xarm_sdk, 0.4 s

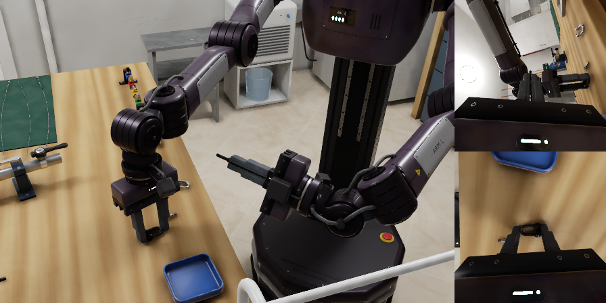R 728 -194 13, 3 8 -100, 91 -41 0, 39. L 624 -74 137, -2 -99 14, 39 -14 -91, 2. Camera 1267 219 665, -73 -36 -58, -44 90 1
right.set_servo_cartesian([728.2, -193.6, 13.0, -179.9, -5.0, 65.9])
right.set_gripper_position(299)
left.set_servo_cartesian([623.8, -74.0, 137.2, -81.4, 22.7, -177.9])
left.set_gripper_position(15)

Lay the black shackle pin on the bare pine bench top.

right.set_servo_cartesian([728.1, -193.7, 12.9, -179.9, -5.1, 65.9])
right.set_gripper_position(415)
left.set_servo_cartesian([623.9, -75.1, 137.4, -81.5, 22.7, -178.0])
left.set_gripper_position(0)
